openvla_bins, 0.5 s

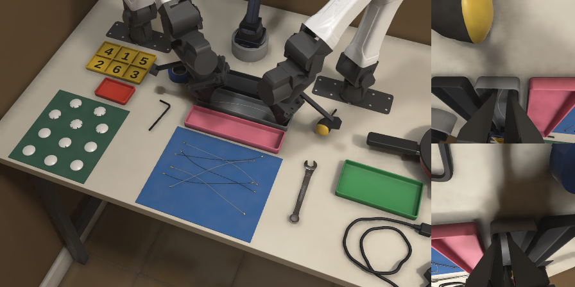R -26 -114 1318, 45 57 69, 17 -81 56, 11. L 163 -58 1274, -27 32 91, -64 64 -42, 16. Camera 1012, -1 -59 -81

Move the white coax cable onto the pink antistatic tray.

129 130 127 126 129 128 0 127 129 128 127 127 128 0
